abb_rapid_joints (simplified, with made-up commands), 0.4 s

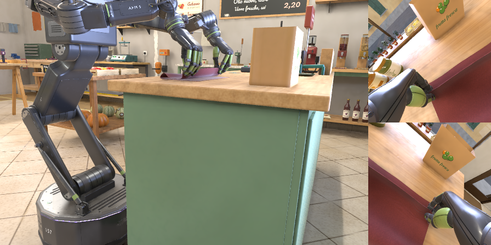R joints 70 19 -63 70 46 -79 43, 630 -103 910, -15 2 -99, 99 1 -15, 0, tips 18 48 123, 20 63 124, 3 51 127, -13 53 122, -28 54 110. L joints 78 25 -78 67 58 -71 44, 645 151 908, -14 0 -99, -99 -1 14, 0, tips 14 -39 125, 21 -50 126, 4 -51 127, -12 -47 122, -28 -49 109. Torso joints 411. Camera 1068 -929 948, -46 86 -23, 88 48 2
T_ROB_R: MoveAbsJ [69.9,19.3,-62.9,69.7,46.2,-79.4,43.1], v10, fine, tool0;
T_ROB_R: g_MoveTo 0.0;
T_ROB_R: Set_thumb [17.8,47.8,123.0];
T_ROB_R: Set_index [20.5,63.2,124.2];
T_ROB_R: Set_middle [3.5,51.3,126.9];
T_ROB_R: Set_ring [-12.8,52.7,122.1];
T_ROB_R: Set_little [-28.2,54.4,109.6];
T_ROB_L: MoveAbsJ [78.0,25.4,-77.7,66.9,57.5,-70.7,43.6], v10, fine, tool0;
T_ROB_L: g_MoveTo 0.0;
T_ROB_L: Set_thumb [14.1,-39.5,125.3];
T_ROB_L: Set_index [20.6,-50.3,125.6];
T_ROB_L: Set_middle [4.0,-51.5,126.8];
T_ROB_L: Set_ring [-12.5,-47.2,122.0];
T_ROB_L: Set_little [-27.8,-48.7,109.1];
Set_torso [410.6];

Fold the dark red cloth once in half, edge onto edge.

T_ROB_R: MoveAbsJ [70.5,19.6,-64.6,69.3,47.0,-78.2,43.7], v20, fine, tool0;
T_ROB_R: Set_thumb [16.8,57.2,119.0];
T_ROB_R: Set_index [20.4,60.4,123.4];
T_ROB_R: Set_middle [4.8,44.3,123.2];
T_ROB_R: Set_little [-28.1,54.5,109.6];
T_ROB_L: MoveAbsJ [77.9,25.0,-77.7,66.2,57.4,-70.3,43.3], v10, fine, tool0;
T_ROB_L: Set_thumb [16.2,-57.7,118.9];
T_ROB_L: Set_index [19.8,-39.9,121.7];
T_ROB_L: Set_middle [4.5,-45.0,123.6];
T_ROB_L: Set_ring [-12.5,-47.9,122.0];
